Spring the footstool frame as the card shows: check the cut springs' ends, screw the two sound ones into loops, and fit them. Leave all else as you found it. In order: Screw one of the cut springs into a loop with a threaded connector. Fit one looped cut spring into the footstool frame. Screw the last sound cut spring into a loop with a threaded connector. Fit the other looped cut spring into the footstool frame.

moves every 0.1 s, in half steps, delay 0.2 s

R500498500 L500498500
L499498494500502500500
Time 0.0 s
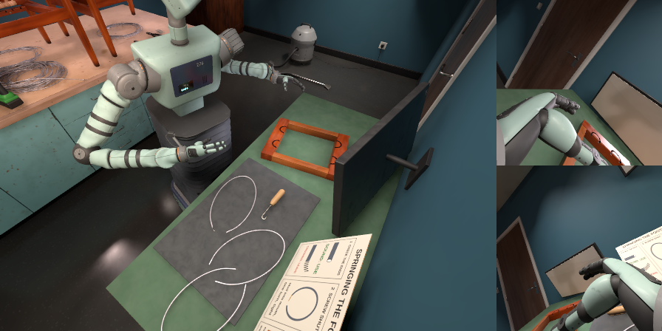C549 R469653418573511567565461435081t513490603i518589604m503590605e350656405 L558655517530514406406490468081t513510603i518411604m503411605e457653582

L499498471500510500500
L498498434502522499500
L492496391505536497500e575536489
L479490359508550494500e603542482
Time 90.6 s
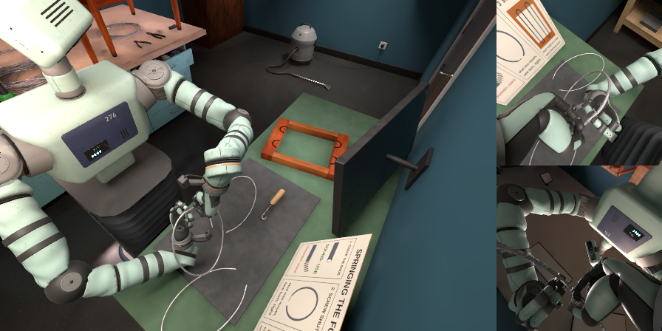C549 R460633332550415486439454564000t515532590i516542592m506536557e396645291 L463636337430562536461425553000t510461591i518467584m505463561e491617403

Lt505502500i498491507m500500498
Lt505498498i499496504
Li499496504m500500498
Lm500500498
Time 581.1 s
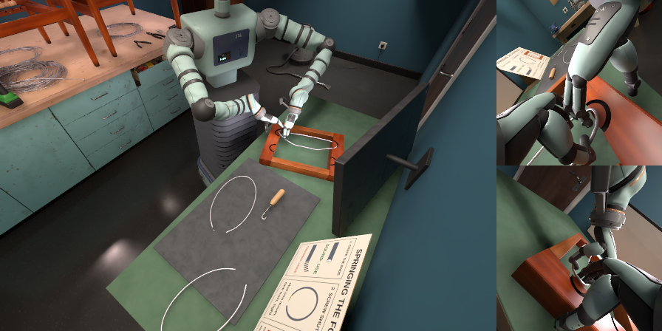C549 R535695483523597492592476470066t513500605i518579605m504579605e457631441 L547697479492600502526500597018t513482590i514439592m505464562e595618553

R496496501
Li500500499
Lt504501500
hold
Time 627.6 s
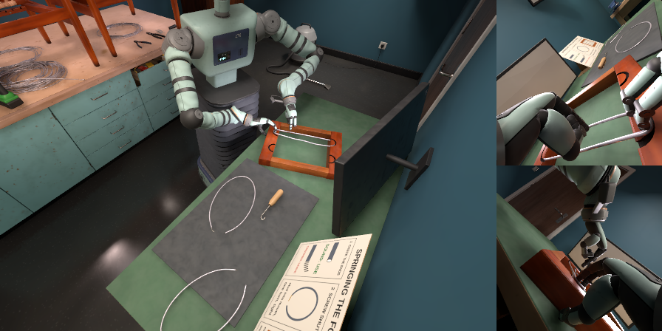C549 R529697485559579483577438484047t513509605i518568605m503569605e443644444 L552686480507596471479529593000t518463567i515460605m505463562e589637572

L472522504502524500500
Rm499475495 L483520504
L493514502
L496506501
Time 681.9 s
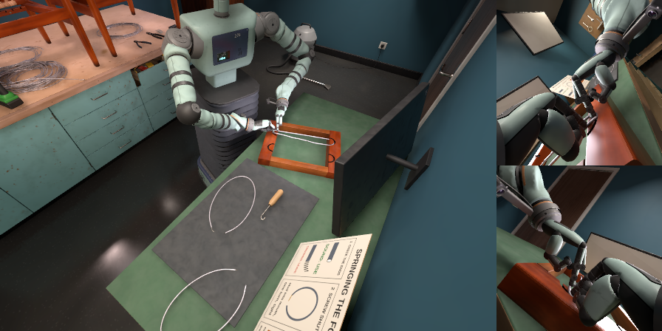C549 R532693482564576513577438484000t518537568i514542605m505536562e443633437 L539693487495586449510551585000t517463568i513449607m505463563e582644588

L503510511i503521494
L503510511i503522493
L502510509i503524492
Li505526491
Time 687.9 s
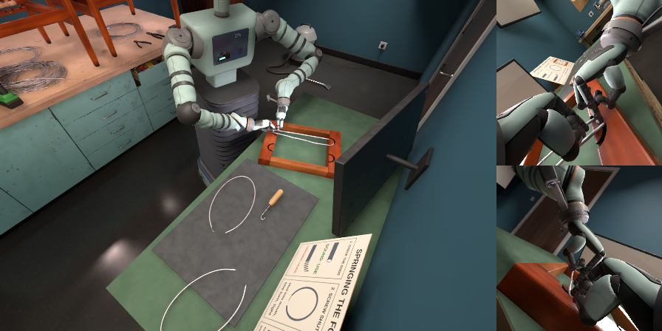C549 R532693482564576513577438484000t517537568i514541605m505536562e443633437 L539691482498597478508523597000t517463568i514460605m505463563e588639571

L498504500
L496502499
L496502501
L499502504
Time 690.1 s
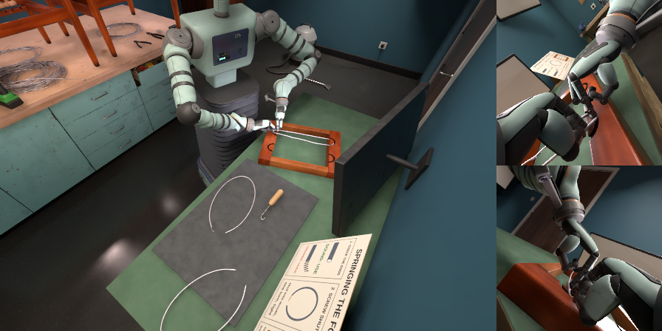C549 R532693482564576514577438483000t517537568i514541605m505536562e443633437 L538692485500598480503520598000t517463568i513453606m505463563e587640572

L498500510502492499500i503516495
L499500512502492500500i504520493
L499500512502492500500i504522492
L497500512502492500500i504523492
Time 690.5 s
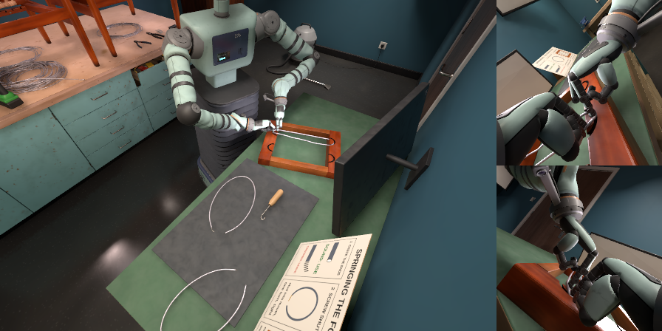C549 R532693482564576514577438483000t517537568i514541605m505536562e443633437 L538692487501598481497519598000t517463568i513450607m505463563e586642573

L499502514502492500500i505524491
L499502514502492499500i505526490
R495524497 L499502514i505528489
L499502512502498500500i506530488
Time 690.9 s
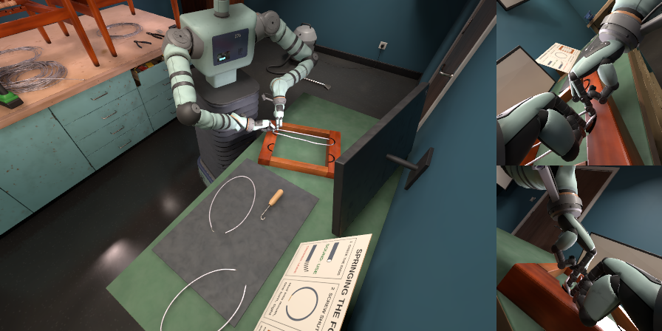C549 R532693482564576514577438483000t517537568i514541605m505536562e443633437 L538692488502598481491519598000t517463568i513450607m505463563e584644575

Li506532487
Li506532486
Li506532486
Li506533485
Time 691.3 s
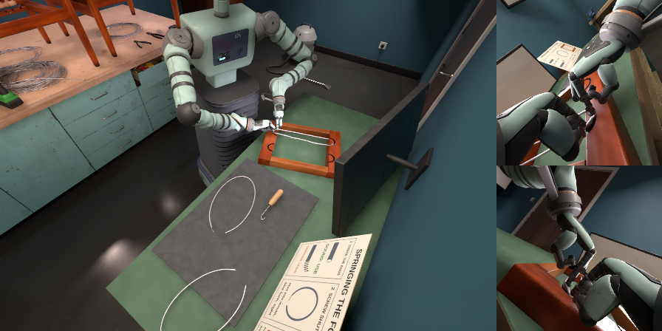C549 R532693482564575514577438483000t517537568i514541605m505536562e443633437 L538692488502598481489519598000t517463568i513451607m505463563e583645575

hold
Li506532485
Li506532484
hold
Li507533483
hold
hold
Li507533482
Li508534482
hold
Li508534481
hold
Ri507474484
Li508535480
hold
hold
R495524497 Li508535479
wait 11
L497500514502494500500
L496500516502490500500
L494502517502490500500
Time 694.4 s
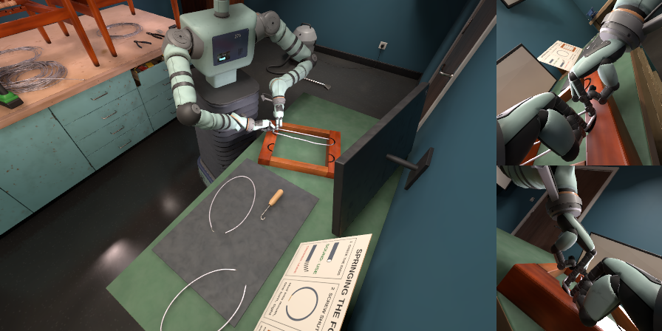C549 R532693482564575514577438483000t517537568i514540605m505536562e443633437 L538692488503598481488519597000t517463568i513454606m505463563e583645575

L494502517500488500500
R497524497 L492502517500488500500
L492502517500488500500
Ri506475484 L492502517502488500500
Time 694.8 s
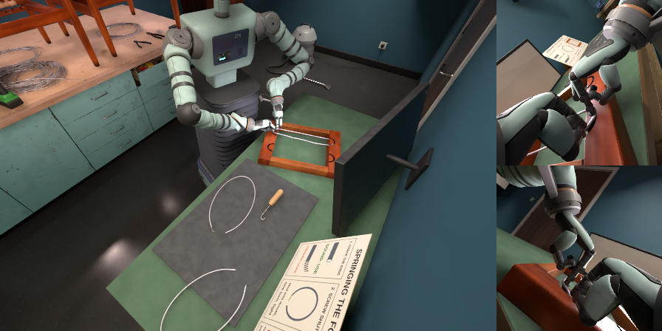C549 R532693482564576514577438483000t517537568i515539604m505536562e443633437 L537692488505598480478520595000t517463568i513453606m505463563e579650576

L490504514502488500500
Ri506476485 L492504515500490500500e485514504
L490504514500490500500e486512505
Ri506477485
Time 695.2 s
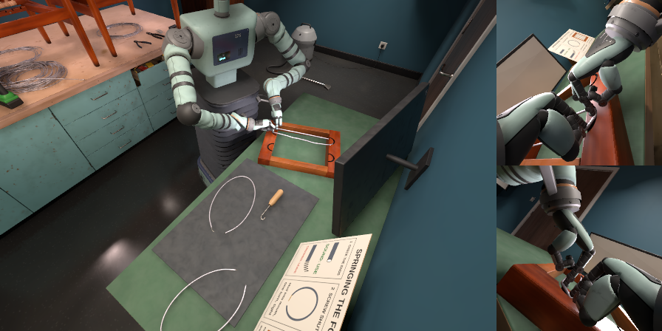C549 R532693482564576514577438483000t517537568i515539604m505536562e444633437 L537692489507598479470522593000t517463568i513453606m505463563e575654577

Ri506477486
Ri506478486
hold
Ri505478487
hold
Ri505479487
hold
Ri505479488
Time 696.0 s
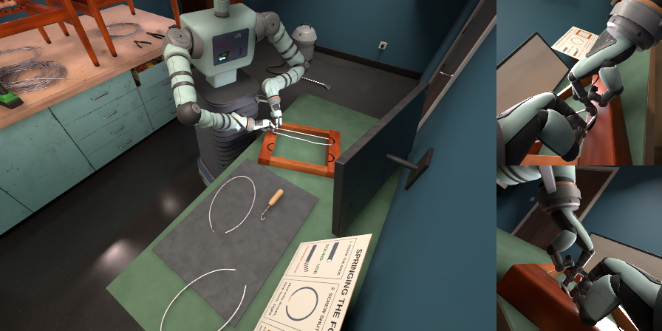C549 R532693483564576514577438483000t517537568i515539604m505536562e443633437 L537692489508597479468523592000t517463568i513453606m505463563e574655577

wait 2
Ri505480488
R497524495499500504500
hold
Ri505480489
Ri505480488
Ri505480489
Ri505481489
hold
Ri504481489 L491504512502498500500
Ri504481490 L491504512500494500500
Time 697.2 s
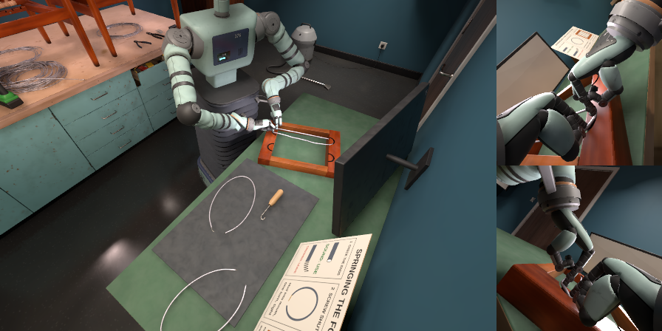C549 R532693483564576514577438483000t517537568i515539604m505536562e443633437 L537693489508597479468523592000t517463568i513453606m505463563e574655577

L489506512500492502500
Ri504482490 L487508509500492500500
L487508509498494500500
L487510509498494501500
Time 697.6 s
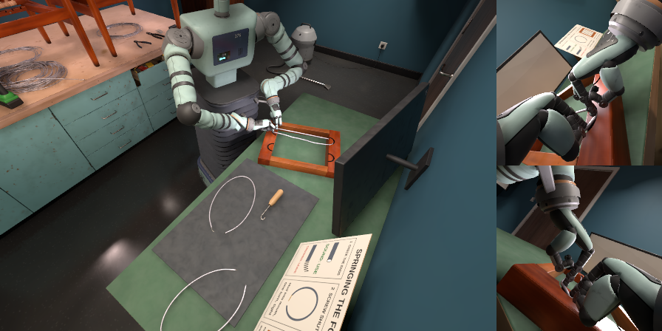C549 R532693483564576514577438483000t517537568i515539604m505536562e443633437 L537693489510597477463525590000t517463568i513453606m505463563e572657577

L486510509498494500500
R495524497i504483491 L486512509498496500500
L486512509498498500500
L486514509498498500500
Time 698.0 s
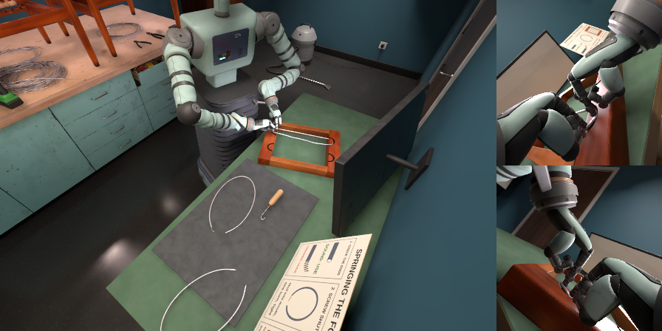C549 R532693483564576514577438484000t517537568i515539604m505536562e443633437 L536693489513596474459529587000t517463568i513453606m505463563e569659578

R497522495499498504500i504483491 L486514509498498500500
L486516507498500501500
L486516507498500501500
L486518507498498500500
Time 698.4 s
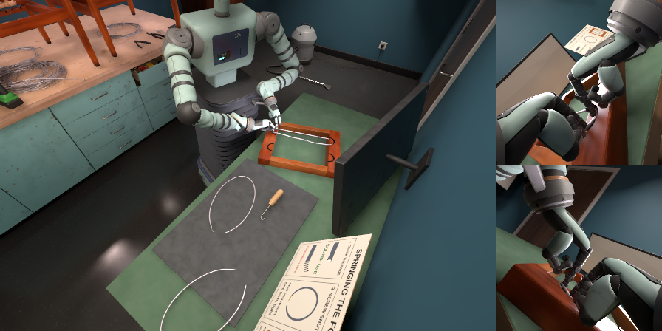C549 R532693483564576514577438484000t517537568i515539604m505536562e443633437 L536693489516594470458534584000t517463568i513453606m505463563e567661579

L486518507500500500500
L486516507
hold
Ri504484492
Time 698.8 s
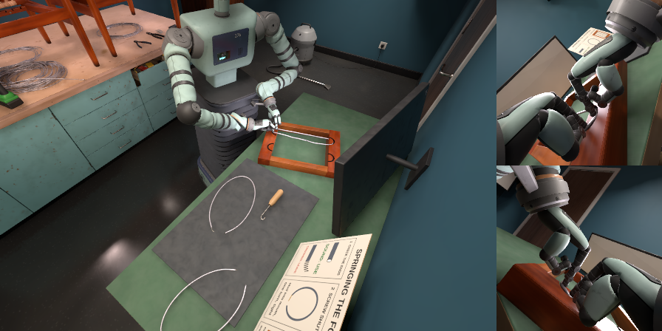C549 R532693483564576514577438485000t517537568i515539604m505536562e443633437 L536693489518592466458538583000t517463568i513453606m505463563e567661580

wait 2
Ri503484492 L486516507500502502500
L486518507496502499500
L488518507494504499500
Ri503485492 L488518507494504499500
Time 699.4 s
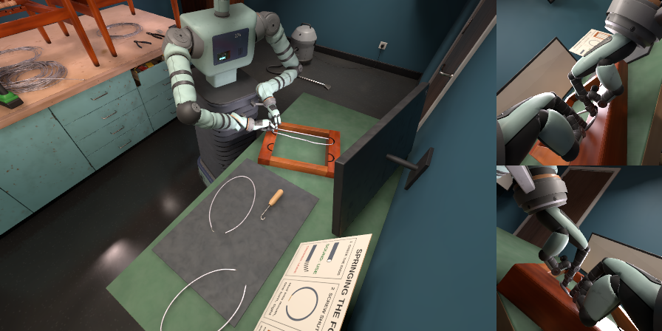C549 R532693483564576514577438485000t517537568i515539604m505536562e443633436 L536693489519591464459541582000t517463568i513453606m505463563e567661581

R497522497 L488516507494502499500
L488516507494504499500e501500502
R497522495 L488516507495504497500e503498503
L490516508496504499500
